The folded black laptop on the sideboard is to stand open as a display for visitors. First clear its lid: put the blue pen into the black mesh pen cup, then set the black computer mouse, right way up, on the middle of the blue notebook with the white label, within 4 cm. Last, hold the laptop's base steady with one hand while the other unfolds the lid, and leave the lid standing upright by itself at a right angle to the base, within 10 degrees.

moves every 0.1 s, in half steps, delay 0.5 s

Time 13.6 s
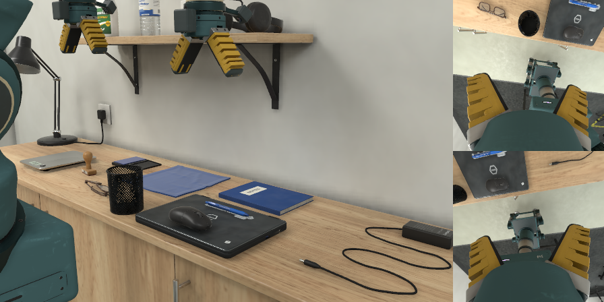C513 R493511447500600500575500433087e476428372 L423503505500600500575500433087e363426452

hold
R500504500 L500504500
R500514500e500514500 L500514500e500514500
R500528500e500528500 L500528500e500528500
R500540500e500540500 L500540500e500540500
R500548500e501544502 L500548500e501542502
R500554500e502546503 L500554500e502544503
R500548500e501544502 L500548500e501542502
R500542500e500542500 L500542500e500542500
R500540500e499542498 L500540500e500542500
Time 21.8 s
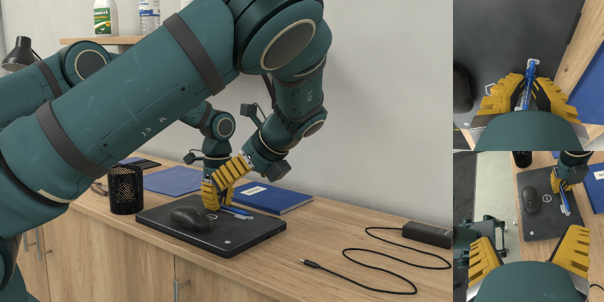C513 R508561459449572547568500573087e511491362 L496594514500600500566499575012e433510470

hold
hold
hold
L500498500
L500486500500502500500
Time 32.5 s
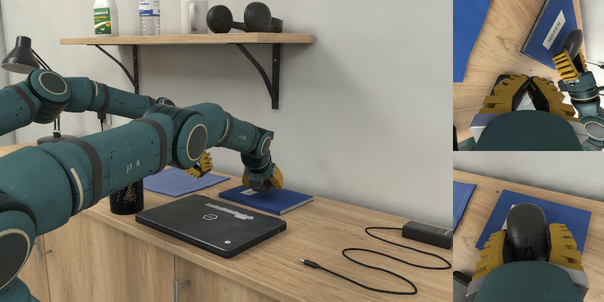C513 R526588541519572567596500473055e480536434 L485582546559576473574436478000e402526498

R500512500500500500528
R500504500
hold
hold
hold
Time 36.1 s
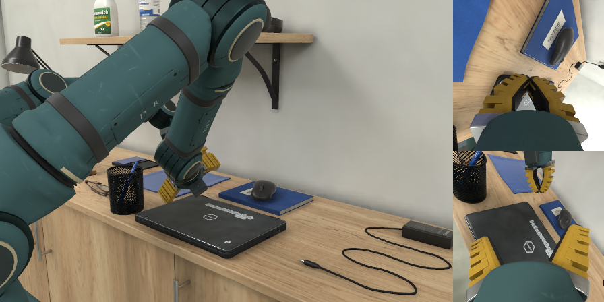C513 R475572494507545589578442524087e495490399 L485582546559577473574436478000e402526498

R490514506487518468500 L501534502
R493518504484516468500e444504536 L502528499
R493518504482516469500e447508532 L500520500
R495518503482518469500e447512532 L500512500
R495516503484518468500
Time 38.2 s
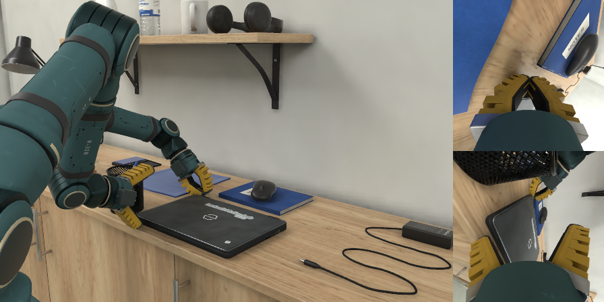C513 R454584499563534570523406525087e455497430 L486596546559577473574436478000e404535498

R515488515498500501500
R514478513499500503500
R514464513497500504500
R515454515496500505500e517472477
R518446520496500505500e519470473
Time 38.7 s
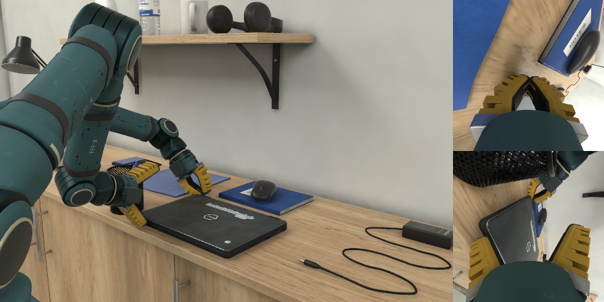C513 R457584502562535570523406526087e456497430 L486596545559576474574436478000e402533499

R522442522494500506500e518470471
R524440526494500506500
R527442528494500506500
R527450528496502505500
R526460527499502503500
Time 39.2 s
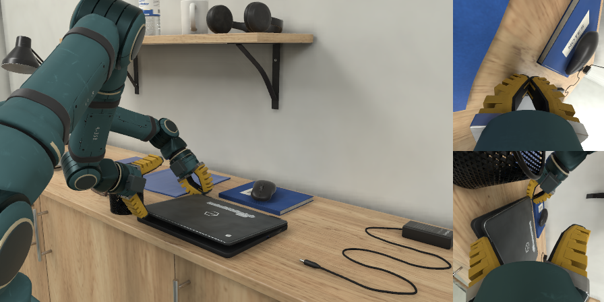C513 R458577504560543568529410532087e459491425 L486596545559576474573436478000e402533499

R520476519502500499500
hold
hold
hold
R507500505
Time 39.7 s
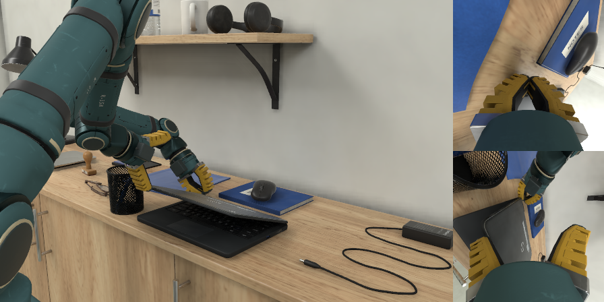C513 R462564509556554563536416541087e462484418 L486596546559576474573436478000e403534499

R504498503 L496500493
R499496494 L495484496
R492494486505502497500 L496464497500500500500
R495496478 L493432495503500498500
R499500469 L482418487507500496500
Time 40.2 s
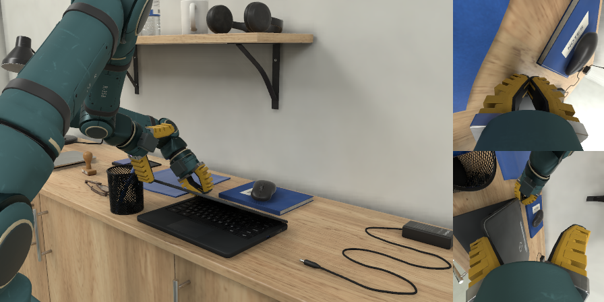C513 R463562509555555562536417542087e462484417 L486596546559576474573436478000e403534499

R516504466 L468420467510500497500
R525508463 L454430443511502496500
R531510462 L447438429511502496500
R536510462 L443440426510502494500
R536512462e529492477 L445438425510502494500
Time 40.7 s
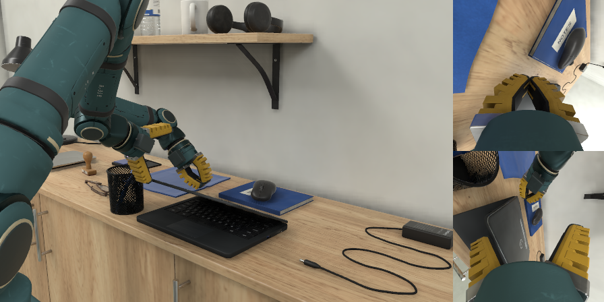C513 R462561505556553563536415540087e462481415 L484584544560576476573435476000e398523498

R533512461 L442440425513502495500
R535512460 L436450426517500493500
R533510461 L428468428520502491500
R532512464 L419488433524502489500
R534512467 L413502434530502488500
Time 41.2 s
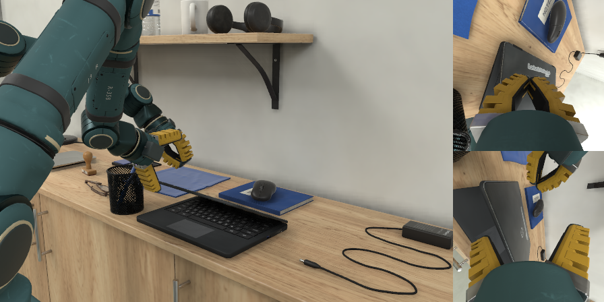C513 R470564495557553563535415539087e467478410 L471567527563576484569435469000e377496491

R531510478 L422514443530502488500
R528510489 L432524451528502489500
R527510499 L452544463528504489500
R527510508 L470572471532504487500
R524508510 L488588479532502484500
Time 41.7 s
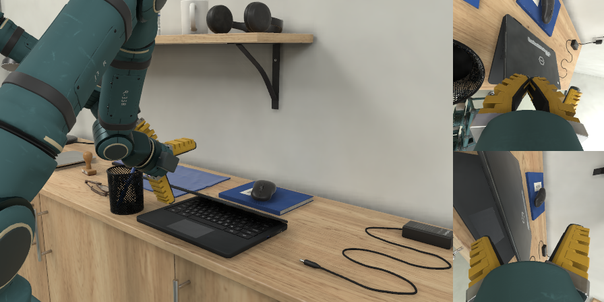C513 R479567485557553563535415539087e473477404 L451560509570572499564437455000e355479476

R517508509 L499594487532502484500
R507504505 L515582494529500486500e479632569
L536560503524500489500e510610559
L552542512518500492500e536580549
L561530519516500496500e550558541
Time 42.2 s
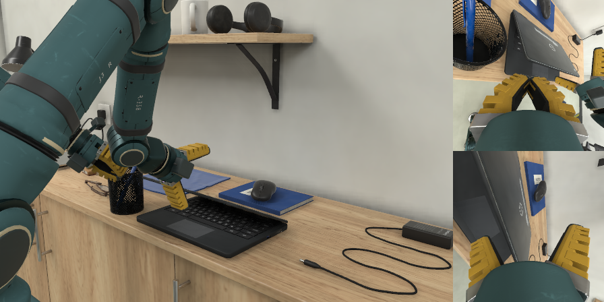C513 R486569485557553563535415539087e476478403 L440574499578561516556446437000e335493482

L553522516510500497500
L534520511505500497500
L515520506
L504516503
R501498502
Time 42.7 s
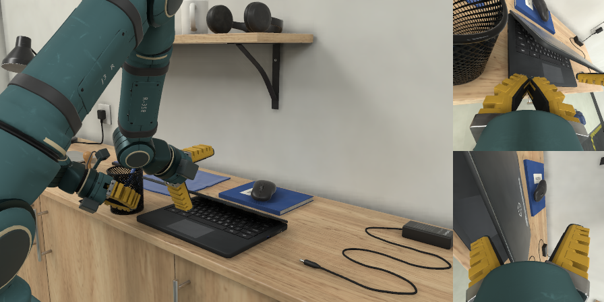C513 R487570485557553563535415539087e476479404 L450589501583549527550455426000e339519496

R504496503 L501510502
R508486507501500502500 L501510502498500501500
R513472511502502503500e506492483
R519460517504506507500
R526452522508508510500
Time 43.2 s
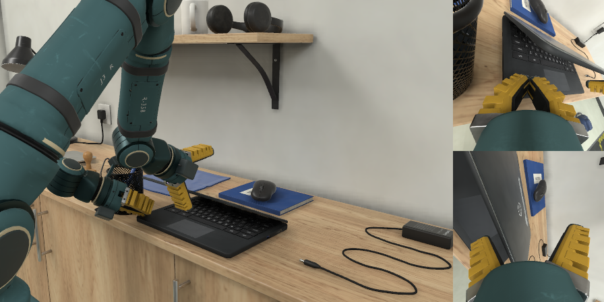C513 R487569485557553563535415539087e476479404 L454592502584547528550457425000e342524499

R532448528508508510500
R535448531509508511500
R537450534509508511500
R541454537510510510500
R543456540510510510500
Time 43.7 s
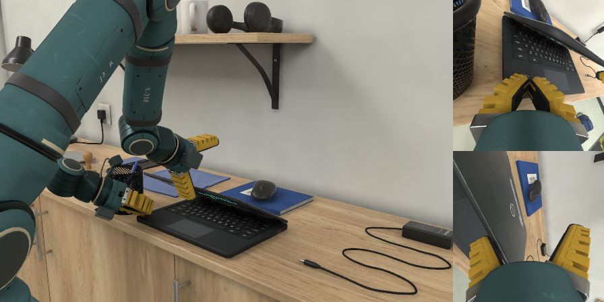C513 R490562488556554563540416536087e477476399 L454592502584547528550457425000e343524499

R544464542508510510500
R547466543508510510500
R547472543509510511500
R548476544510510510500
R549480546510510510500
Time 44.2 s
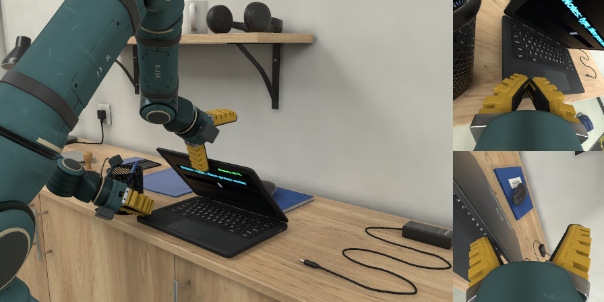C513 R499549496555555563551418526087e477474396 L454592502584547529550457425000e343524499

R548484544508508510500
R544488542507506508500
R538492539505504504500
R529496532
R525498528500502500500
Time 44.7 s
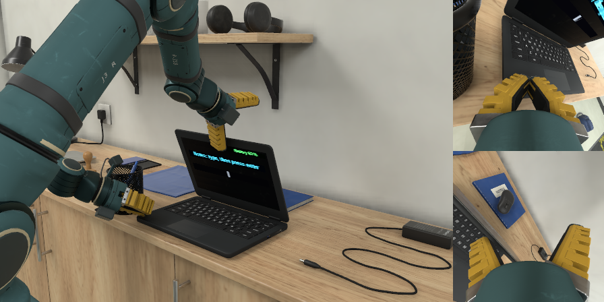C513 R511542507556555562561422515087e479478401 L454592502584547529550457425000e343524499

R515498519
R509500511
hold
R502502503
hold
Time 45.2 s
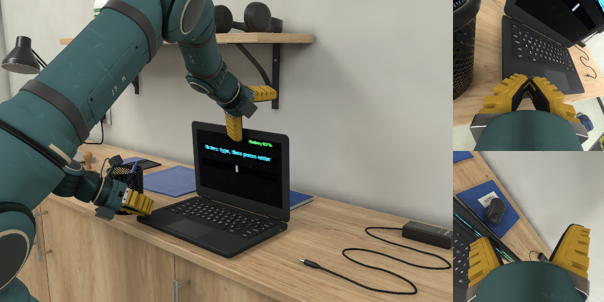C513 R520540515555556562564424511087e482485406 L454592502584547529550457425000e343524499

hold
R496500497 L499502503
R491500489 L498492501498500501510
R489500472 L495466498498500501508
R490498453 L490438494500500500517
R500500434e509466447 L485416490
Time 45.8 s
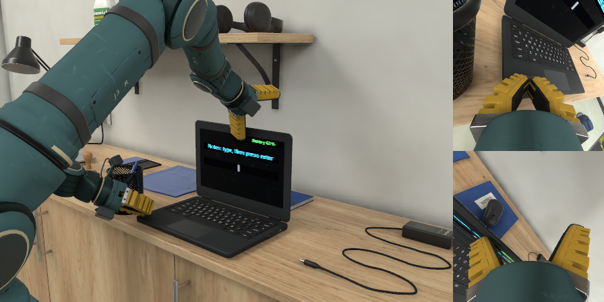C513 R521540517555556562564424511087e482486407 L454592502584547529550457425000e343524499

R513506420 L481406490500500500519
R524510411 L481402490
R527510409 L483408491499500498505
R531510407 L488430495
R531512407 L494456497
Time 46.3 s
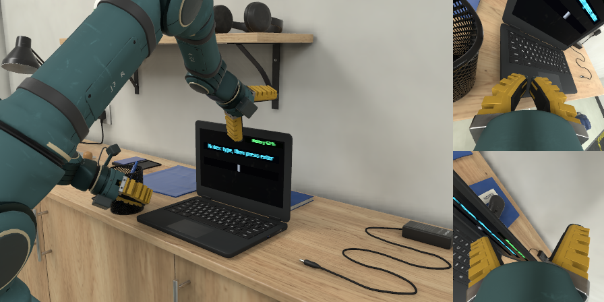C513 R519539507556556562564424511087e482480400 L452581501583547528550457425008e341512494

R527512416 L497480499
R523510423
R518506442
R513504465
R507504484
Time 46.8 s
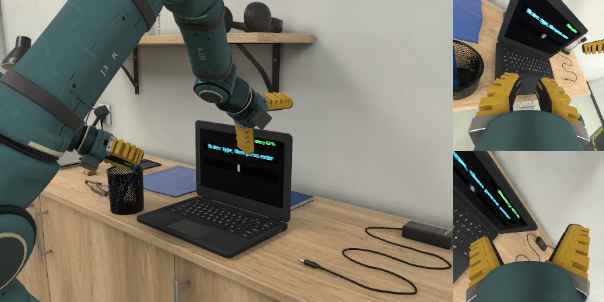C513 R526542484556556562564424511087e484472382 L448561499584547528550456425026e337492481

hold
hold
R498500501
hold
hold
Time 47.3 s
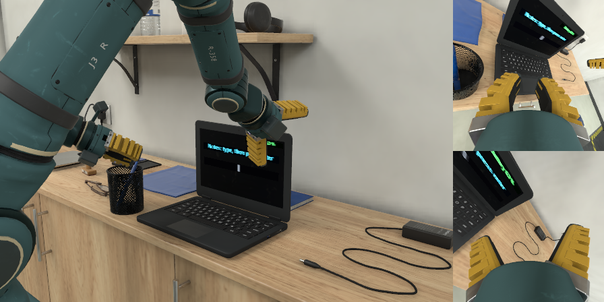C513 R530543470555556562564424511087e485469373 L448560499584547528550456425026e336491480

hold
hold
hold
hold
hold
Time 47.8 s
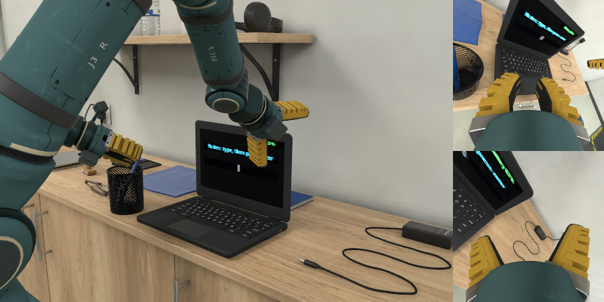C513 R530544470556556562564424511087e485469373 L448560499584547528550456425026e336491480

hold
hold
hold
hold
hold
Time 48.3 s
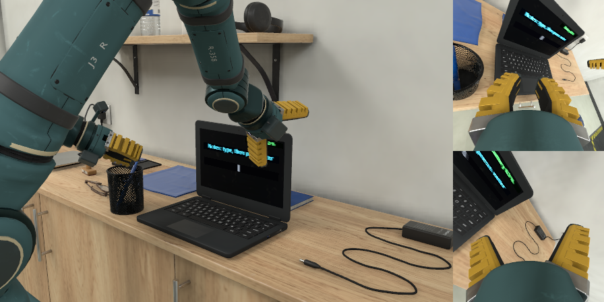C513 R530544470556556562564424511087e485469373 L448560499584547528550456425026e336491480

done
